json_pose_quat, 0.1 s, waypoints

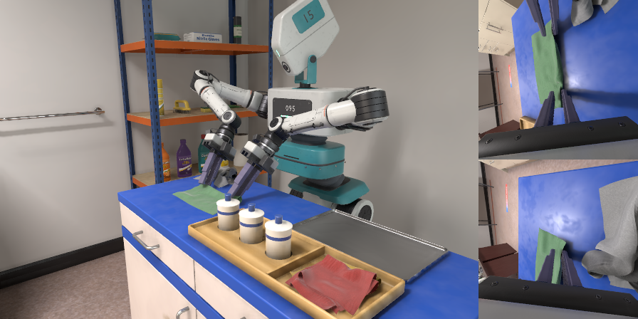R 490 -80 30, 59 16 -79, -80 -3 -60, 18. L 485 89 30, 59 -19 -78, -80 -3 -60, 18. Base. Camera 1114 934 404, -59 -77 -24, -79 61 -1
{"right": {"position": [0.490, -0.080, 0.030], "rotation": [0.273, -0.697, 0.641, -0.171], "gripper": 0.018}, "left": {"position": [0.485, 0.089, 0.030], "rotation": [0.156, -0.658, 0.678, -0.290], "gripper": 0.018}, "base": [0.000, 0.000, 0.000]}

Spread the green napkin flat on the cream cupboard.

{"right": {"position": [0.478, -0.083, 0.049], "rotation": [0.274, -0.697, 0.640, -0.172]}, "left": {"position": [0.470, 0.092, 0.049], "rotation": [0.157, -0.656, 0.678, -0.293]}, "base": [0.001, 0.000, 0.000]}
